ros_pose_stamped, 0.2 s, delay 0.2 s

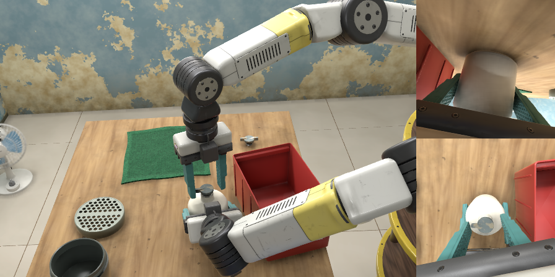R 765 81 129, 0 0 -100, -93 -36 0, 58. L 768 71 45, 15 -85 -50, 98 17 0, 89. Camera 723 835 797, 3 -81 -58, -100 0 -6
right_pose: {position: {x: 0.7653, y: 0.0810, z: 0.1295}, orientation: {x: 0.825, y: -0.564, z: 0.000, w: 0.001}}
right_gripper: {position: 0.0575}
left_pose: {position: {x: 0.7677, y: 0.0707, z: 0.0455}, orientation: {x: 0.556, y: 0.663, z: -0.322, w: 0.384}}
left_gripper: {position: 0.0886}

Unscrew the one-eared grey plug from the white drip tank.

right_pose: {position: {x: 0.7653, y: 0.0811, z: 0.1302}, orientation: {x: 0.516, y: -0.856, z: 0.000, w: 0.002}}
left_pose: {position: {x: 0.7677, y: 0.0706, z: 0.0454}, orientation: {x: 0.556, y: 0.663, z: -0.321, w: 0.384}}
left_gripper: {position: 0.0827}
